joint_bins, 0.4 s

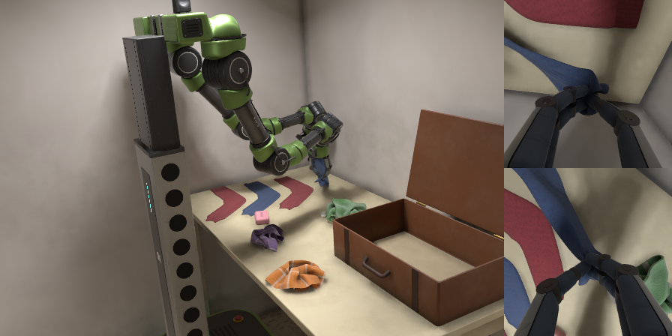R joints -19 20 85 39 -107 83, 544 1 108, 11 1 -99, 56 -82 6, 0, tips 0 -5 146, 12 5 147, -12 6 148. L joints -3 31 66 -41 -94 -87, 675 268 108, 10 1 -99, -4 100 0, 0, tips 0 5 146, 12 -8 147, -12 -7 147. Torso joints 662. Base. Camera -497 -1692 815, 38 87 -31, 90 -42 -9

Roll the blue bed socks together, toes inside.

124 118 170 126 117 140 0 128 128 128 128 128 128 128 128 128 128 113 177 126 114 116 0 128 128 128 128 128 128 128 128 128 128 128 128 128
